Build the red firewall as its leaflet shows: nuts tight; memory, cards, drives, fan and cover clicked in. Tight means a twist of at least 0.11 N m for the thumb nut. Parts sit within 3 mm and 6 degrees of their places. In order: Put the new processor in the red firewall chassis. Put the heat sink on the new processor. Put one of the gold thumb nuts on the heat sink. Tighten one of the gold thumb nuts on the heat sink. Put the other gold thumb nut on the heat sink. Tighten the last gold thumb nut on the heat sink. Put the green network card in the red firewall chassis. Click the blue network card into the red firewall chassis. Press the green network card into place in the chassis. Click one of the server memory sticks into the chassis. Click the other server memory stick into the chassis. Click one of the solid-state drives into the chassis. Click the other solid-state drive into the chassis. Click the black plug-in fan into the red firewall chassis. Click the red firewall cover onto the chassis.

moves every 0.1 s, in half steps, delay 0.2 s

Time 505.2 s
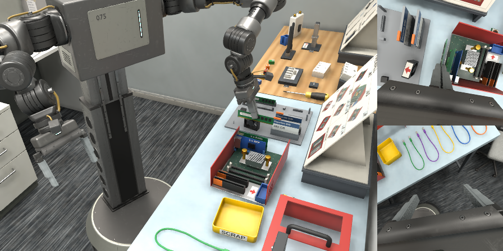C537 R422663420535588469433500426110e339597432 L556686510530594484454500411002e571590562

L472518382497502500500
L472528387
L474544393
L478560405
L485568435
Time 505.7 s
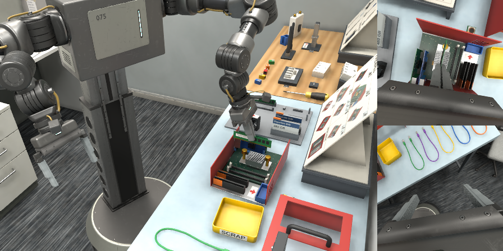C537 R422663420535588469433500426110e339597432 L549690482530594484453500412002e558595539

L493564463499502498500
L498542487
L502520499
hold
hold
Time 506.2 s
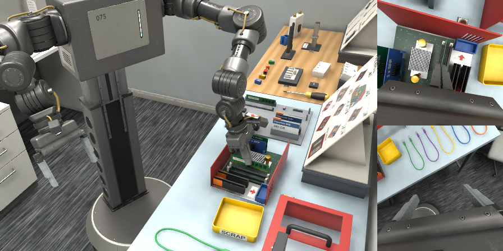C537 R422663420535588469433500426110e339597432 L546703470531594484452500412002e548606527

hold
L501506502
L502512503
L502516503
L501514502
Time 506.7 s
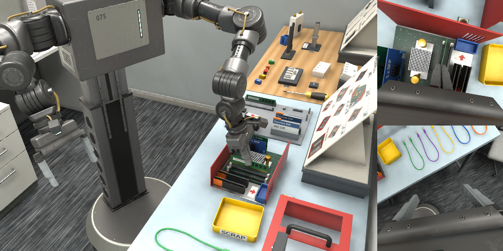C537 R422663420535588469433500426110e339597432 L546704470531594483452500412002e548607528

hold
hold
L500502500500500500500
hold
hold
L500512500
